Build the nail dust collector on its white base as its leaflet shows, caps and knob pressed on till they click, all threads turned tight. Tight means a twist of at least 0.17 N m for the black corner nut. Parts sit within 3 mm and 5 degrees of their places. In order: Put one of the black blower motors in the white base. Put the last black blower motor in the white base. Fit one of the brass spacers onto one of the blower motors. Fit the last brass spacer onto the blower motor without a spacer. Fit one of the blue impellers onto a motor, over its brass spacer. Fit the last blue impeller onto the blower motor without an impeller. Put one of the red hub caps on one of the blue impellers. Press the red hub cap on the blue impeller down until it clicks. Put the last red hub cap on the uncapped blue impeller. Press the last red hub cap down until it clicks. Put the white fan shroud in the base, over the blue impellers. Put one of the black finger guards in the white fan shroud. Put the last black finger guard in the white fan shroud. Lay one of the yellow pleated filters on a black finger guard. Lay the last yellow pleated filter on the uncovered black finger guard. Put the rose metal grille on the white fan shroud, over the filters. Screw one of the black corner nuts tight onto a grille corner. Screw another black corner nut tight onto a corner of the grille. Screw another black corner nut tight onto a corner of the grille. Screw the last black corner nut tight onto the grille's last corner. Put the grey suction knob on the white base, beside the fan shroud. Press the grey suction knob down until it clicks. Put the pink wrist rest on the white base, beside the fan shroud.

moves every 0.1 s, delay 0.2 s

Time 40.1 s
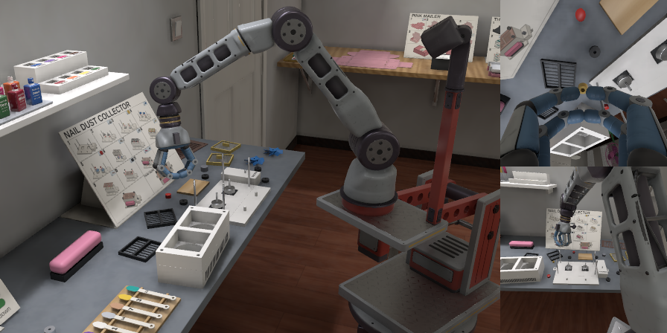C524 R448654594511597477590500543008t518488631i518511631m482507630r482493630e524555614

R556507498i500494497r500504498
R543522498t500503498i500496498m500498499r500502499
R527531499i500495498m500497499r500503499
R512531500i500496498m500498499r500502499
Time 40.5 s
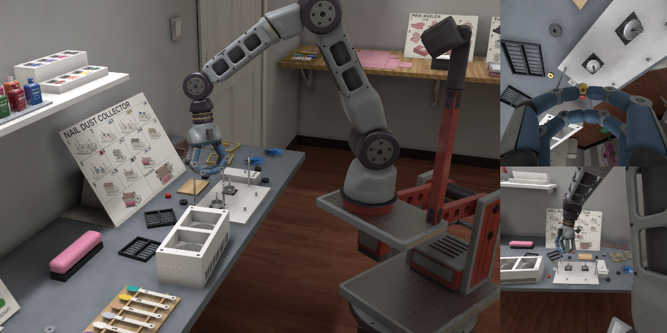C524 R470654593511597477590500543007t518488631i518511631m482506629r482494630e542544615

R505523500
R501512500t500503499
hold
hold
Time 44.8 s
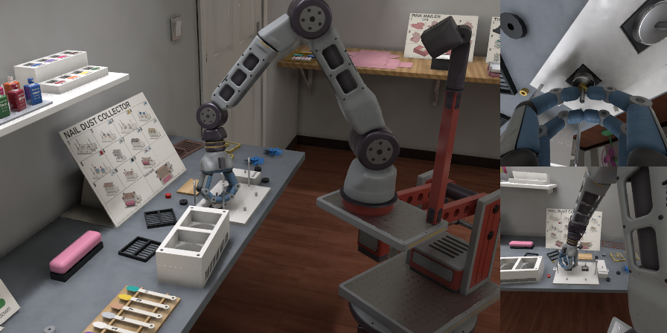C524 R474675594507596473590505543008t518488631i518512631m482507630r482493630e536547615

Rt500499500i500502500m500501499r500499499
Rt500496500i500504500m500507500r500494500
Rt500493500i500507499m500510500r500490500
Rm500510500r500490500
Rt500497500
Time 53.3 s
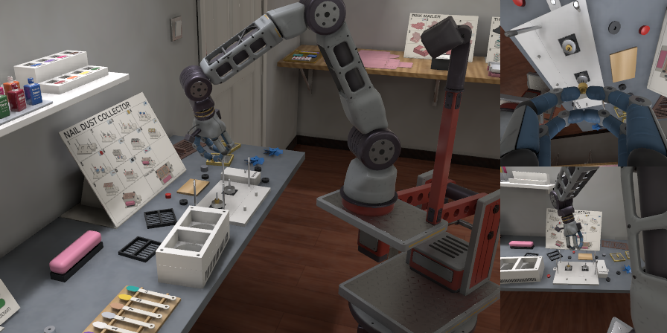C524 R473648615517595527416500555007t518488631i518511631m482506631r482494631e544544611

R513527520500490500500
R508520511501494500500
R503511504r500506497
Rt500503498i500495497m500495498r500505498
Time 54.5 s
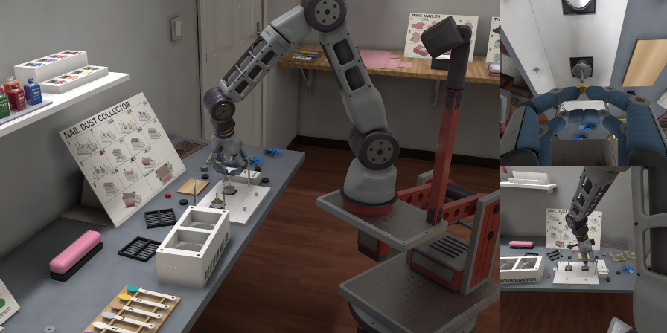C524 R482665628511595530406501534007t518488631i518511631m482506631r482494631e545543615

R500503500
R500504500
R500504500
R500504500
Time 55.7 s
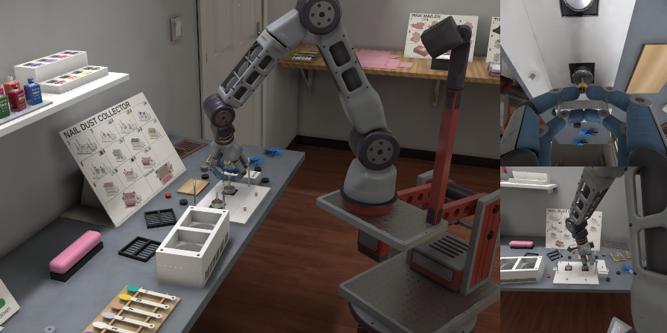C524 R482670628512595530406501534007t518488631i518511631m482506631r482494631e541545614

R500506500
R500506500
R500505500
R500505500
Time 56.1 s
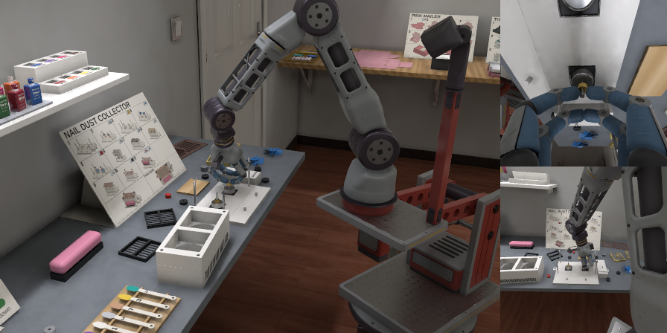C524 R482673628512595530406501534007t518488631i518511631m482506631r482494631e540545614

R500505500
R500505500
hold
R500500500
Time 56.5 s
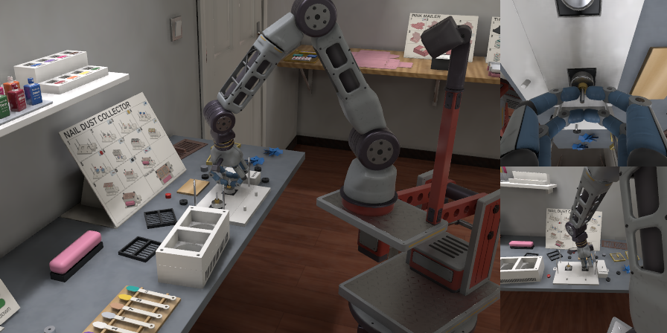C524 R482675628512595530406501534007t518488631i518511631m482506631r482494631e538546614

hold
hold
hold
hold
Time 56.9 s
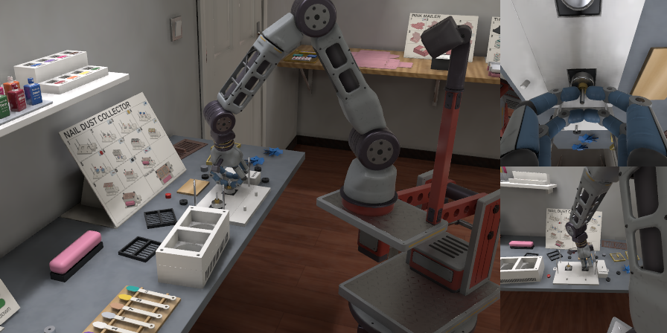C524 R482675628512595530406501534007t518488631i518511631m482506631r482494631e538546614

hold
Rt500503499i500496498m500496498r500504498
Rt500501499i500498499m500498499r500502499
Rt500499500i500501500m500500501r500500501
Rm500501500r500499500
Rt500499500
Rt500498500i500502500m500501499r500499499
Rt500497500i500503500m500502499r500498499
Rt500495500i500506500m500509500r500491500
Rt500494500i500507500m500511500r500489500
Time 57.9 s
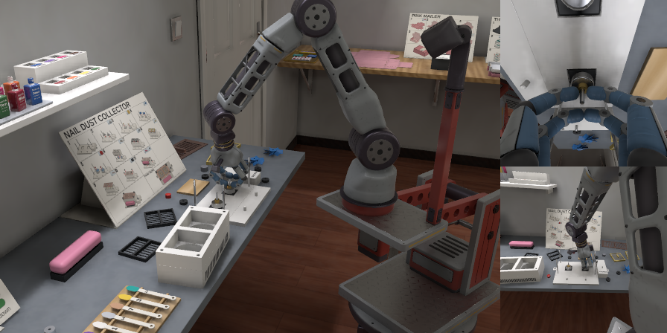C524 R482675628512595530406501534010t518486631i518512631m482508631r482493631e538546614

Rt500496500i500505500
Rt500499500i500502500
hold
Rt500501500
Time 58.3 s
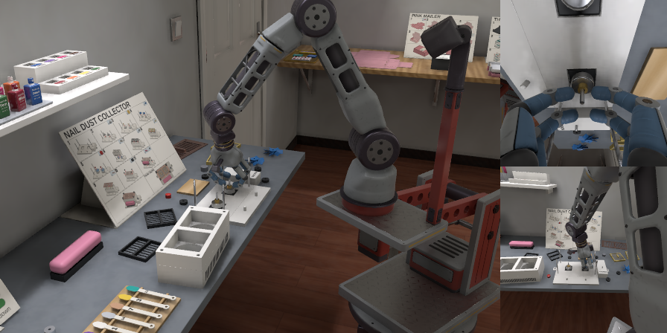C524 R482675628512595530406501534023t518480631i518519631m482517631r482483631e538546614

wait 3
R499491500t500498500i500502500m500502500r500498500
R499480500t500494500i500505500m500506500r500494500
R499464501t500494500i500506500r500494500
R500453502
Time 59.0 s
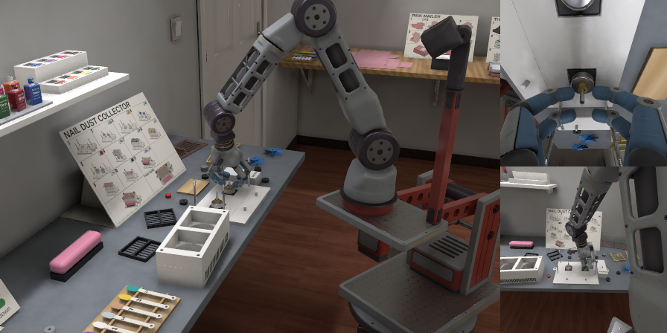C524 R482674628512595530406501534023t518481631i518520631m482519631r482481631e539546614

R502443509
R506444520
R511463538499500500500
R517488553498500500500
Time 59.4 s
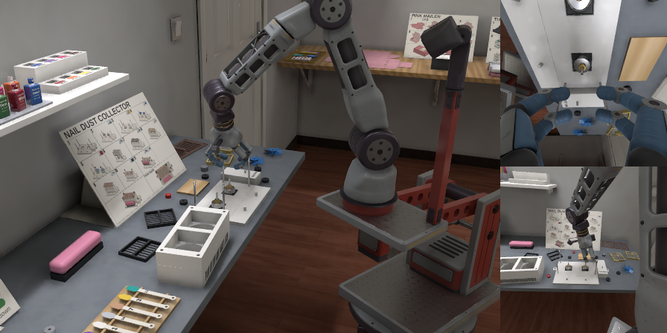C524 R482656629511595530406501534035t518475631i518525631m482525631r482475631e550541616

R519511561
R520523560499500500500
R519530559499500500500
R519530560499500501500
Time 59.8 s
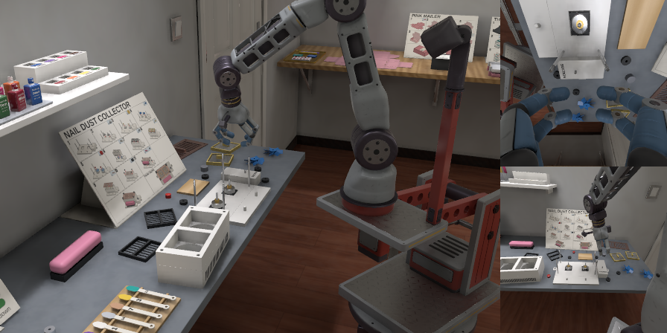C524 R488648648511596528406501534035t518475631i518526631m482525631r482475631e560538622

R519531560499500501500
R519531558499500501500
R517531553
R514529546500500501500
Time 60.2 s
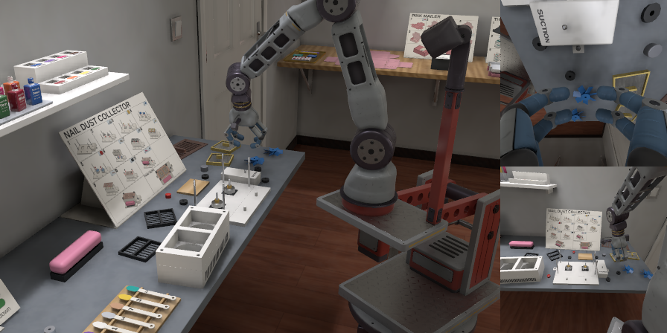C524 R495660671510596525406501534035t518475631i518526631m482525631r482475631e556539630

R510525532
R506520519
R502512508
R501505503500500500500
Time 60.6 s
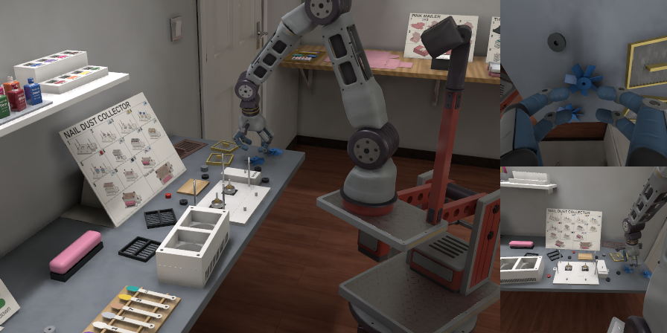C524 R501671690510597524406501534035t518475631i518526631m482525631r482475631e551543641

R500500500
hold
hold
R500502500
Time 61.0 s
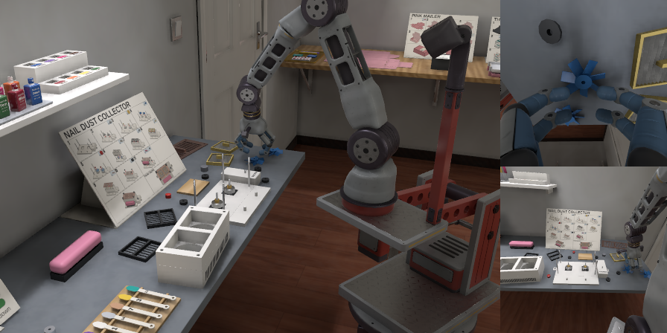C524 R502674692509597524406501534035t518475631i518526631m482525631r482475631e549544643

R501504500
R501505501500501501500
R501506501
R500506501
R500506501
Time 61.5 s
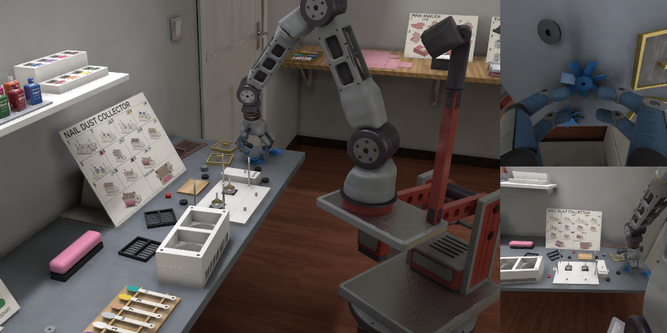C524 R502676692509597524406500534035t518475631i518526631m482525631r482475631e549544643

R500506501
R501506500
R500506500
R500506500
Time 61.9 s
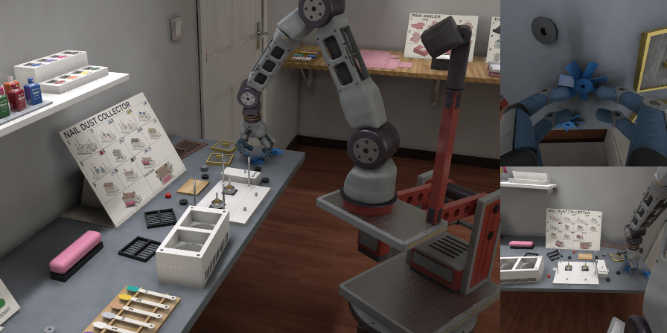C524 R502678692509597524406500535035t518475631i518526631m482525631r482475631e547545644

R500506500
R500505500
R500500500
hold
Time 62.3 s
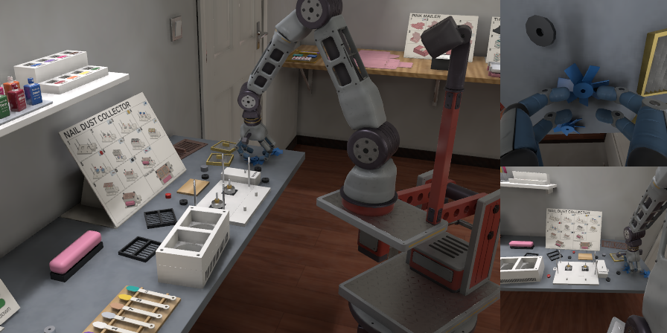C524 R502680692509597524406500535035t518475631i518526631m482525631r482475631e546546645

hold
hold
hold
hold
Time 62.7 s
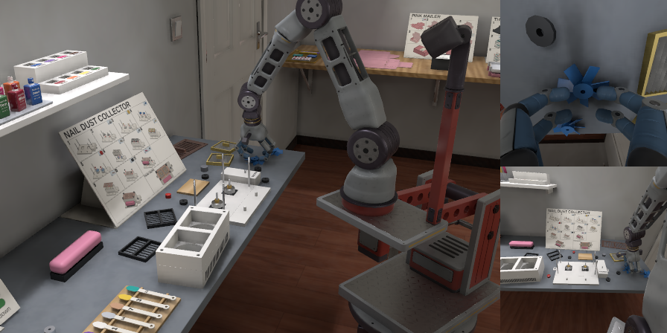C524 R502680692509597524406500535035t518475631i518525631m482525631r482475631e546546645

Rt500501500i500499500m500499500r500501500
Rt500505500i500496500m500496500r500504500
Rt500506500i500495500m500495500r500506500
Rt500504500i500495500m500495500r500506500
Rt500502500i500495500m500495500r500506500
R500501500t500502500i500495500m500495500r500506500
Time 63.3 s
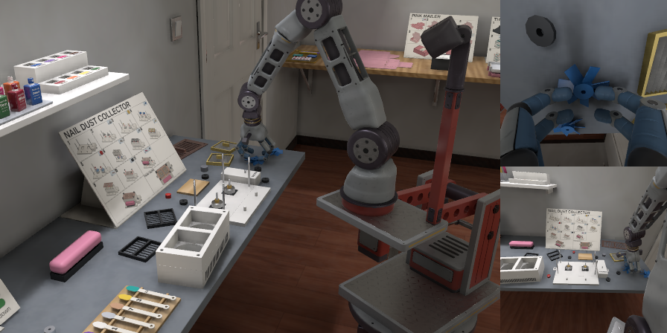C524 R502680692509597524406500535028t518479630i518522631m482522631r482478631e546546645

Rt500497500i500499500m500495500r500506500
Rm500495500r500506500
Ri500501500m500494500r500506500
Ri500501500m500494499r500506499
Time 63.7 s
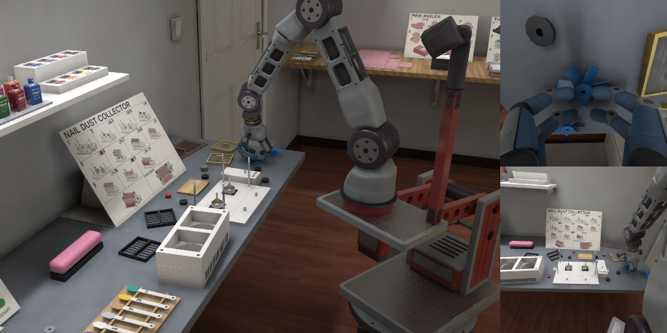C524 R502680692509597524406500535024t518480631i518519631m482516631r482485631e546546645

Rm500494499r500506499
R500501500m500495500r500505500
Rm500495500
Rt500505500i500498500m500498499r500502499
